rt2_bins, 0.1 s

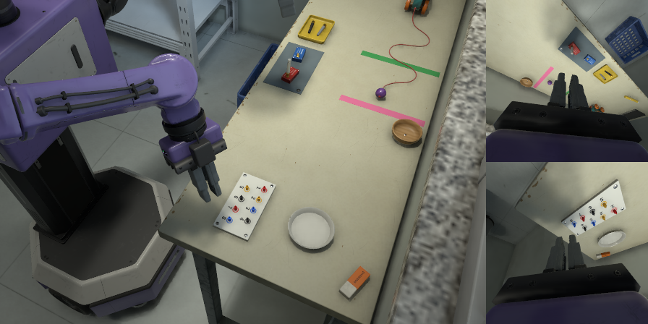R 511 -78 94, 36 -20 -91, 50 86 0, 11. L 490 315 216, 22 13 -97, -50 87 1, 11. Camera 745 -421 740, -26 53 -81, 90 43 0

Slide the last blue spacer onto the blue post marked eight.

0 125 127 132 130 131 128 224 128 128 128 128 128 128 224
